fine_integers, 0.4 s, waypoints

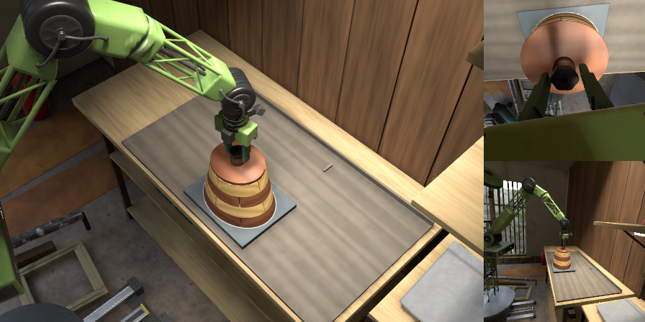R 840 -87 230, 1 0 -100, 43 -90 0, 51. Base. Camera 430 -975 1372, 28 58 -77, 89 -45 -2
83987,-8741,23026,-30627,-6923,-97,5127,0,0,0

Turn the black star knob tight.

83992,-8735,23099,-26715,-16569,-14,5127,4,2,4
